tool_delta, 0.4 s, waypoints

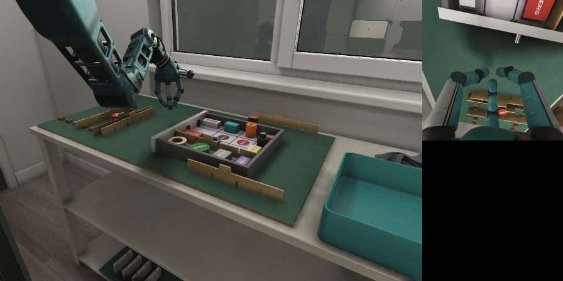R -149 307 945, 2 100 7, -79 6 -61, 17, tips 0 -16 153, 15 8 153, -14 8 152. Base. Camera 407, 0 43 90, 100 -1 0

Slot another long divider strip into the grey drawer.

R425570488495500447499i500500500m500500500 B500500500
